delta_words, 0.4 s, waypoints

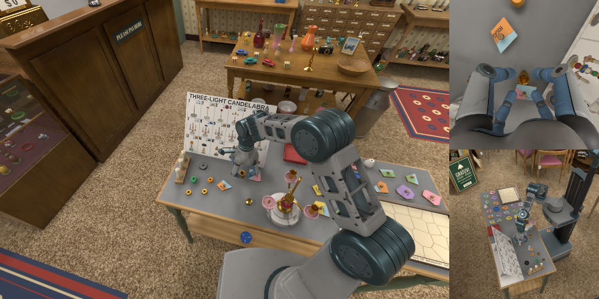R 83 725 490, 0 100 0, 65 0 76, 51, tips 0 -35 157, 35 0 158, 0 35 157, -36 0 157. Base. Head 8 50. Camera 788, 0 77 64, 100 0 0

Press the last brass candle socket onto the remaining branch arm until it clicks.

R left 1 down 12 tipaway 0 close 8t500504500i495500500m500496500r505500500 B500500500 E495500
